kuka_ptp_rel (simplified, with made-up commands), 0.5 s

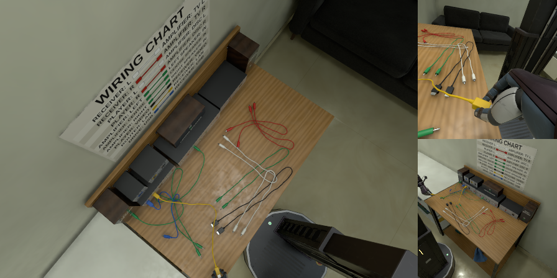R joints 92 -3 136 99 36 55 -15, 250 -383 121, -26 -42 -87, -85 53 0, 5, tips 15 27 105, 13 51 105, 5 38 53, -8 36 47, -18 35 43. Torso joints 720. Base. Camera 60 -568 1240, -19 -15 -97, -61 79 0

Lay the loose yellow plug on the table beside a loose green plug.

PTP_REL {A1 -5.93, A2 2.45, A3 3.16, A4 -6.69, A5 0.43, A6 -1.31, A7 3.59}
GRIP(0.0)
SET_torso({t1 1.0})
